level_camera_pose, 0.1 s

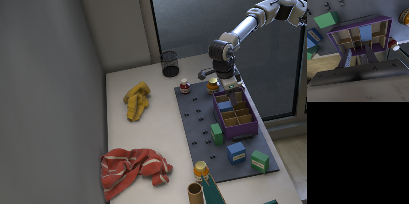R 138 955 1062, 14 99 2, -14 0 99, 42. Base. Camera 1094, -11 65 75, 99 16 0
R535739515514599502486500599042 B500500500

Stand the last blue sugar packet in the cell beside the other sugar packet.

R534738500488599497481501598052
